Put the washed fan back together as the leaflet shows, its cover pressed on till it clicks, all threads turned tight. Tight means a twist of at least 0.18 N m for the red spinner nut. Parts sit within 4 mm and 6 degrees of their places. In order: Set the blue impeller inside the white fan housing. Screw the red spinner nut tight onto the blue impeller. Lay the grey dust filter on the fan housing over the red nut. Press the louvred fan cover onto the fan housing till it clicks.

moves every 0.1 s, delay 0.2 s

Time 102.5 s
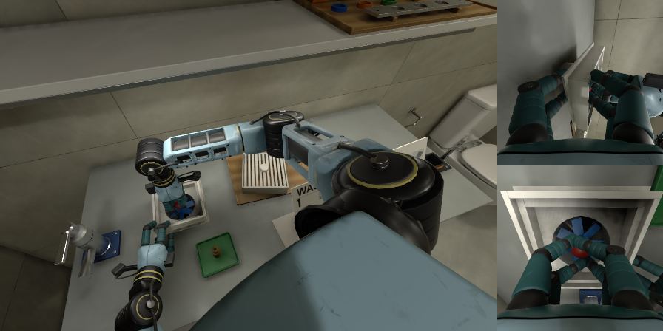C552 R448642321500600500528500404000t519491632i519497625m481510633r481504625e523580332 L440643301484535593495406534026t519521628i519478631m481478631r481514629e481615181 E454552

R501509499500503500500
R501511499500506500500
R501511499500516500500
R500511499499526499500
R500511499499533499500i500470473
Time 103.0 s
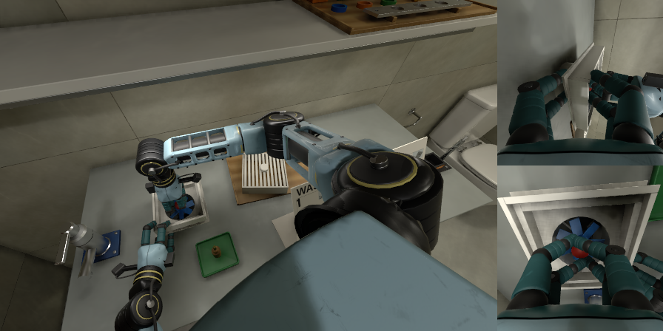C552 R447643321499600500523501403000t519490632i519496625m481510633r481504625e523581332 L439644301484535593495406534026t519521628i519478631m481478631r481514629e481615182 E454552

R500510499499533499500
R501510497500523499500
R501510496500512500500
Ri500471474m500452457
hold
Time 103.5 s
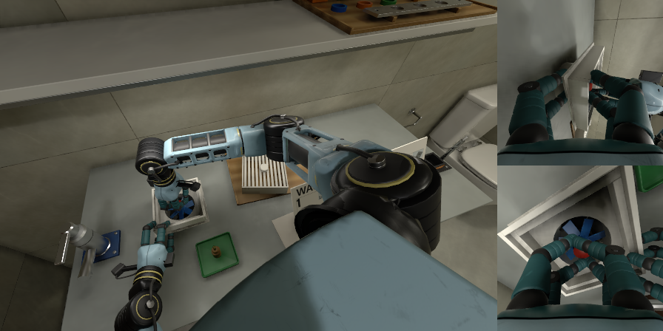C552 R447643321500600500480500402000t519489632i519495624m481511633r481505624e523582331 L439643300484535593495406534026t519521628i519478631m481478631r481514628e481615181 E454552

hold
R500506496t500534477i500473475m500453459r500527475
R500502496t500524484i500484486m500465473r500516486
R500499496t500501496i500511502m500493493r500489501
R500497497t499482500i500532506m500517499r500468505
R500494498t499480502i500534507m500521501r500467507
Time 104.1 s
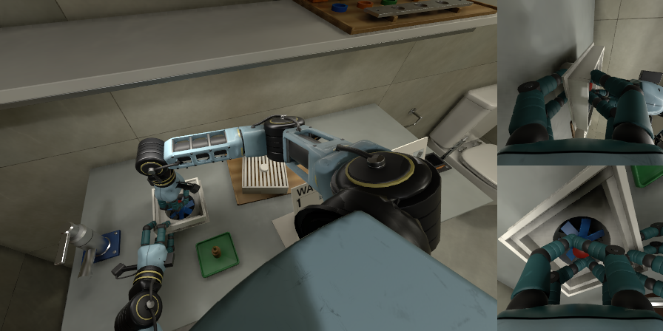C552 R448642321500600500479500402000t519489631i519497623m481510631r481502624e523582331 L440643300484535593495406534026t519521628i519478631m481478631r481514628e481615181 E454552

R501491499t500484502i500531506m500519502r500473506
R506481502500498500500t500494500i500514501m500509500r500488501
R513471507500497500500t500499499i500504500r500496500
R529474518500496499500i500499500r500500501
R543483527500495499500t500501500r500501501
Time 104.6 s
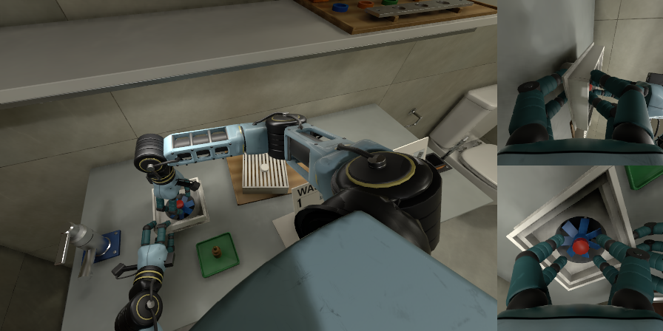C552 R451635322499600500481500402044t519470632i519530630m481529632r481470630e526580332 L440643300484535592494406534026t519521628i519478631m481478631r481514629e482615181 E454552

R554493534500494499500t500501500m500499500
R557498536500493500500r500501500
R558500536500493499500i500499501
R557500536500494499500t500501500r500501500
R557500535500494499500
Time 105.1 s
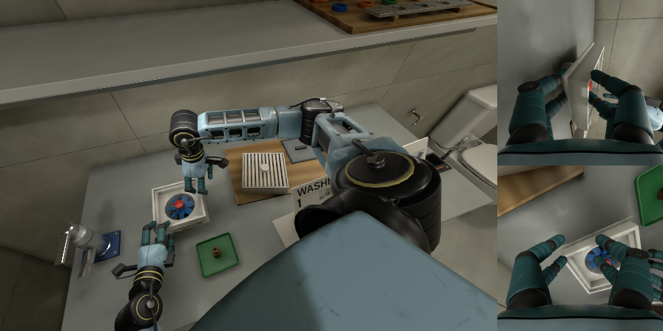C552 R471632336499600500490500401041t518471631i519529630m481528631r481471631e548573336 L440643300484535592494406534026t519521628i519478631m481478631r481514629e481615181 E454552

R557499536500494499500i500499500
R557500535500494499500
R556499536500494499500
R556500535500494499500
R556499535500494499500
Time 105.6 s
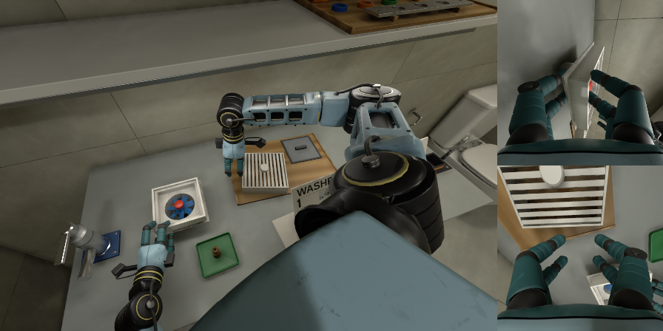C552 R497632353499600500499500400040t518472631i519528631m481528631r481472631e569564333 L440643300484535592494406534026t519521628i519478631m481478631r481514629e481615181 E454552

R557499535500494500500
R557499536501494500500
R557499536501494500500
R556500536501494499500
R556501535500493499500
